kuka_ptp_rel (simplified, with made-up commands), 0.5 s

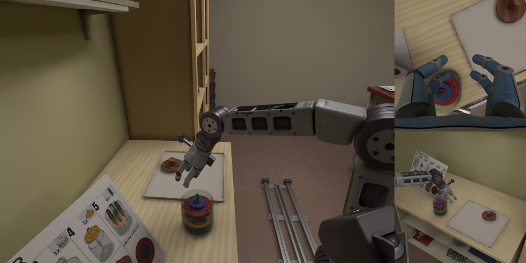R joints -15 -5 108 2 51 86, 788 129 150, 42 13 -90, 31 -95 0, 46, tips 18 -31 147, 18 31 146, -18 29 147, -18 -29 146. Torso joints 175. Base. Camera 271 539 626, 68 -60 -42, -67 -74 -3

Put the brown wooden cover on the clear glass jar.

PTP_REL {A1 8.03, A2 12.14, A3 -10.56, A4 1.40, A5 -3.18, A6 -1.60}
GRIP(43.0)
SET_thumb({thumb_x 0.0, thumb_y -3.2, thumb_z 0.5})
SET_index({index_x 0.0, index_y 6.6, index_z 2.1})
SET_middle({middle_x 0.0, middle_y 9.4, middle_z 2.1})
SET_ring({ring_x 0.0, ring_y -7.8, ring_z 2.1})
